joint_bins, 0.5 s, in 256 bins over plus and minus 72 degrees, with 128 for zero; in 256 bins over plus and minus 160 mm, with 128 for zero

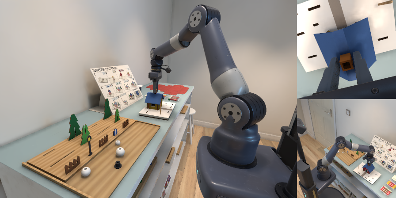R joints 43 39 69 0 72 -40, 437 -353 133, 0 0 -100, 5 100 0, 26. Torso joints 490. Base. Camera 244 523 356, 25 -92 -30, -96 -27 3

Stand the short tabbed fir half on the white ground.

120 120 129 129 134 151 51 128 128 128 128
